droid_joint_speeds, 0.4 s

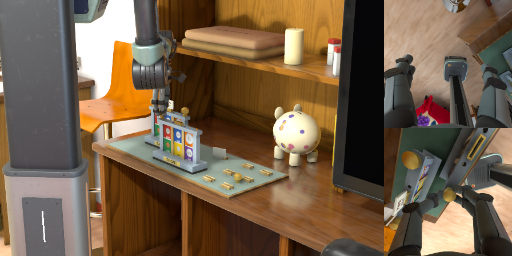R joints -2 2 104 3 -103 -166, 407 -249 177, 0 0 -100, -97 23 0, 14, tips 0 -15 144, 12 15 146, -12 16 147. L joints 37 -9 69 -8 -106 93, 599 164 285, 0 0 -100, 0 -100 0, 126, tips 0 75 145, 12 -74 147, -12 -74 147. Torso joints 945. Base. Camera -1648 -490 741, 95 7 -29, 7 -100 0

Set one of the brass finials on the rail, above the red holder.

[-0.01, 0.00, 0.00, 0.00, 0.01, 0.00, 1.00, 0.000, 0.000, 0.000, 0.000, 0.000, 0.000, 0.000, 0.000, 0.000, 0.00, 0.00, 0.01, 0.00, 0.00, 0.00, 0.00, 0.000, 0.000, 0.000, 0.000, 0.000, 0.000, 0.000, 0.000, 0.000, 0.000, 0.000, 0.000, 0.000]
